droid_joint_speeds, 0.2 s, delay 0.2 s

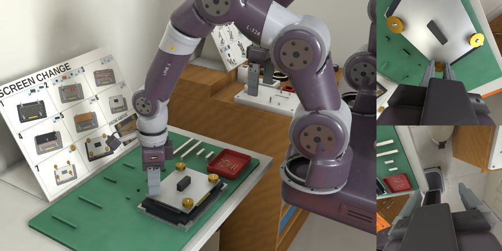R joints 0 -8 34 112 0 42 0, 346 -187 177, 0 0 -100, 0 -100 0, 94. L joints 12 20 30 103 0 26 -153, 404 262 65, 0 0 -100, -63 78 0, 24. Torso joints 689. Base. Camera -127 947 682, 47 -75 -47, -84 -54 1

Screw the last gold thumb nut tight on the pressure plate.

[0.00, 0.00, 0.00, 0.00, 0.00, 0.00, 0.00, 0.00, 0.00, 0.01, 0.00, -0.01, 0.00, 0.00, 0.08, 0.58, 0.000, 0.000, 0.000, 0.00]
